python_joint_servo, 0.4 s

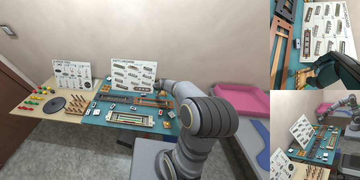R joints -21 11 -14 116 4 14 -43, 520 53 148, 21 -38 -90, 78 62 -8, 19, tips 12 23 104, 18 55 105, 3 55 105. Torso joints 518. Base. Head 8 48. Camera 18 170 689, 66 9 -74, 14 -99 0
arm.servo_j([-0.366, 0.184, -0.238, 2.033, 0.070, 0.238, -0.752])
arm.gripper.move(0.019)
arm.move_thumb(0.012, 0.023, 0.104)
arm.move_index(0.018, 0.055, 0.105)
arm.move_middle(0.003, 0.055, 0.105)
torso.move(0.518)
base.move(0.000, 0.000, 0.000)
head.move(0.141, 0.837)

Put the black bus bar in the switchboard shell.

arm.servo_j([0.238, 0.445, 0.138, 1.599, 0.533, 0.520, -1.605])
arm.gripper.move(0.020)
